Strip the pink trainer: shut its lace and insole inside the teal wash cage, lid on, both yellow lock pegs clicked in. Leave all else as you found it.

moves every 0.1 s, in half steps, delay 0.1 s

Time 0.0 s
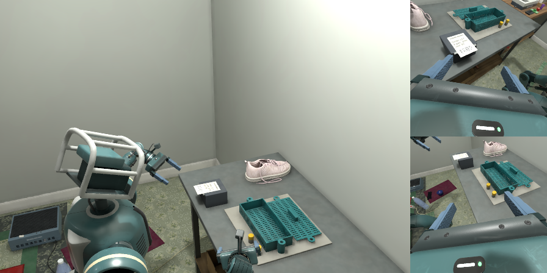C527 R520729487505545589598483503110e479762410 L455743619579550465456507410110e363749592

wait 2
B500503500
B501505499
B502508499
B502511499
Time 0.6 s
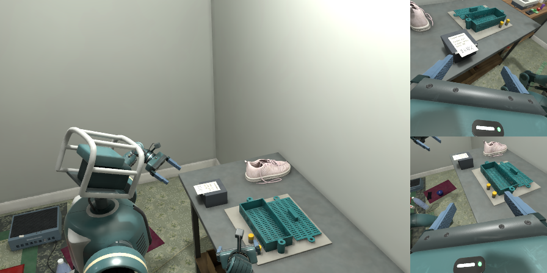C527 R520729488505545589598483503110e479762411 L455743621579550465456507410110e363749593

B503513498
B503516498
B503518498
B504520497
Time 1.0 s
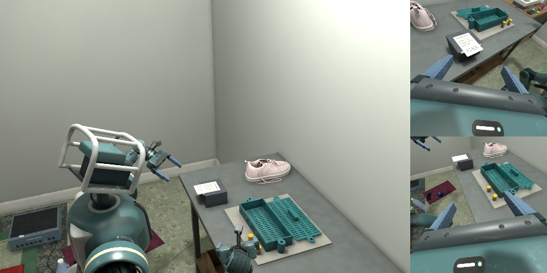C527 R520729494506545589599483502110e478763416 L456743626579550465456507411110e364749599

B505523497
B505525497
B505527496
B505528496
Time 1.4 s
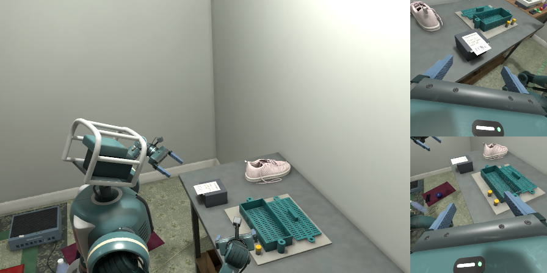C527 R520729503507545589599483501110e477763425 L457743636579550464455507411110e364749609

B506530496
B506532496
B507534495
B507535495
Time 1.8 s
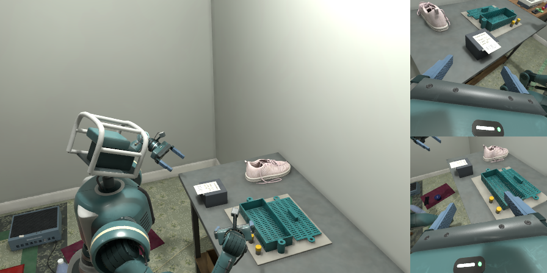C527 R519729517508545589599483500110e475763441 L458743651578550463454507412110e366749627

B507536495
B507538495
B508539495
B508539495
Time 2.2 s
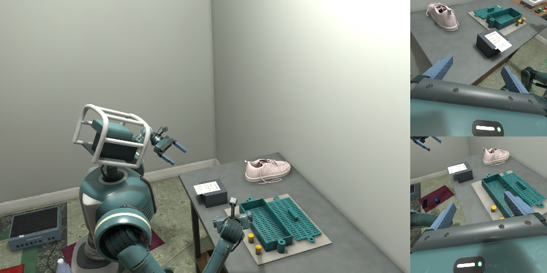C527 R519729529509544589599483498110e474763452 L460743664578550462452507412110e367749639

B508539495
B508540495
B508541495
B508540495
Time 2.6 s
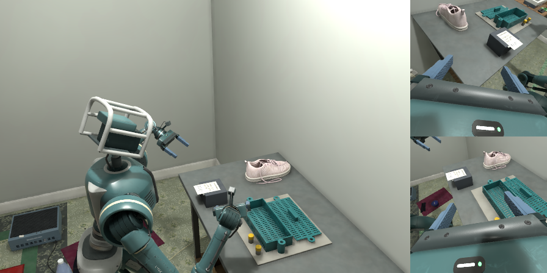C527 R519729545510545589598483497110e473763468 L462743681577550460451507413110e369749657

B508540495
B508540494
B508540494
B508540495
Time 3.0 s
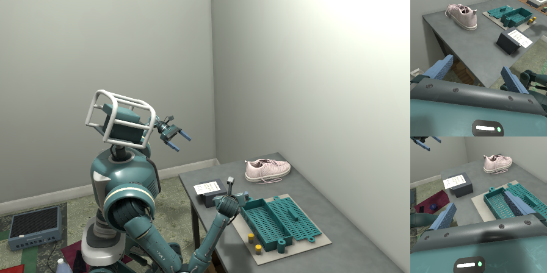C527 R520729561512545589598483495110e473763485 L465743698576550459450507414110e371749676

B507539495
B507537495
B507536495
B507535496
